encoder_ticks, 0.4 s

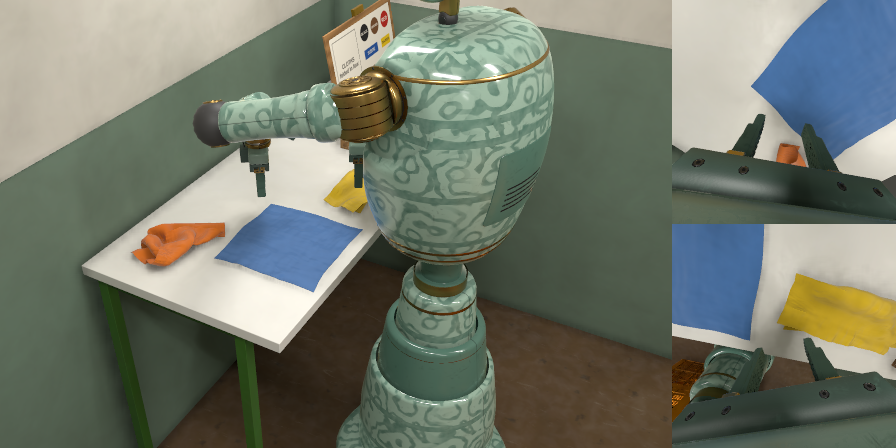R joints 34 19 -61 115 93 -142 84, 319 -65 112, 0 -1 -100, 66 -75 0, 54. L joints 78 26 -102 85 101 -83 -45, 475 128 106, 0 -1 -100, -76 65 -1, 52. Torso joints 420. Base. Camera -742 1128 1075, 57 -59 -57, -72 -69 0
2431,2267,1358,3351,3109,430,3006,54,2937,2347,891,3013,3198,1101,1541,52,420,0,0,2048

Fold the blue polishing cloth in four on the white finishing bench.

2420,2125,1281,3259,3027,443,3175,46,2912,2396,895,3047,3168,1116,1375,46,421,0,0,2048
